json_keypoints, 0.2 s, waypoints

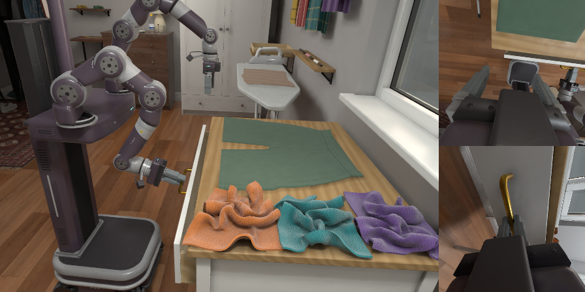R 403 -144 63, 95 4 -32, 32 2 95, 12. L 455 230 322, 0 0 -100, 0 -100 0, 94. Base. Camera 621 -1106 680, -8 90 -43, 99 10 3
{"right": {"points": [289.0, -149.0, 101.7, 397.6, -144.7, 48.4, 407.7, -144.1, 78.6]}, "left": {"points": [454.8, 230.3, 441.8, 454.9, 173.2, 321.8, 454.9, 287.2, 321.7]}, "base": [0.0, 0.0, 0.000]}

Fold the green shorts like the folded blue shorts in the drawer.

{"right": {"points": [298.4, -149.5, 100.0, 409.3, -146.1, 53.0, 415.6, -146.2, 72.4]}, "left": {"points": [458.5, 230.4, 440.0, 458.1, 173.3, 320.0, 458.1, 287.3, 319.9]}, "base": [3.1, 0.1, 0.000]}
